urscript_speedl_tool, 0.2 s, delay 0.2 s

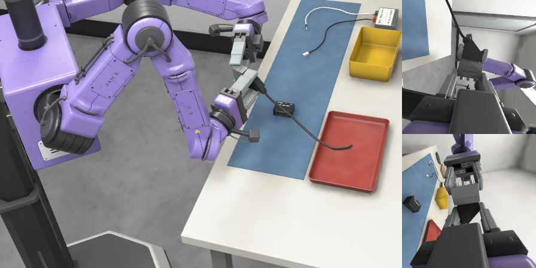R 28 972 1221, 59 -18 79, -14 -98 -12, 46. L -6 970 1271, -23 16 -96, -12 -98 -13, 51. Camera 1168, -7 68 73, 99 10 0

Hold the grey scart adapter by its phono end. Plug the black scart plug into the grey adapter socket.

speedl(in_tool([0.007, 0.003, 0.005, -0.04, -0.01, 0.01]), a=5) # right
rq_move(157) # right
speedl(in_tool([0.000, 0.000, 0.000, 0.00, 0.00, 0.00]), a=5) # left
rq_move(144) # left
